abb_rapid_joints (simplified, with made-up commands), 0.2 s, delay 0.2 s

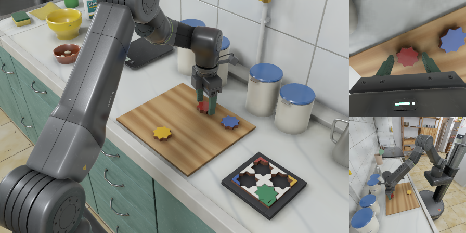R joints -24 61 60 0 59 40, 668 199 32, 0 0 -100, -27 -96 0, 68. Torso joints 481. Base. Camera -22 -480 773, 49 60 -63, 76 -65 -2
MoveAbsJ [-24.0,61.0,60.1,-0.2,58.8,39.8], v10, fine, tool0;
g_MoveTo 67.7;
Set_torso [480.8];
Set_base [0.0,0.0,0.0];

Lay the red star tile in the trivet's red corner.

MoveAbsJ [-24.0,61.1,60.0,-0.3,59.0,39.8], v10, fine, tool0;
g_MoveTo 41.8;
Set_base [-0.1,-0.1,0.0];
